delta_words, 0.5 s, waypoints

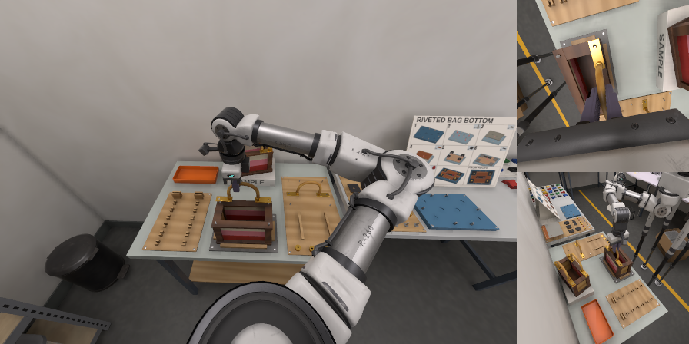R -71 442 387, 0 100 1, 3 -1 100, 11. Base. Camera 659, 0 70 72, 100 0 0

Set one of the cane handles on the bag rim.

R right 2 down 9 near 1 tipaway 0 close 11 B500500500
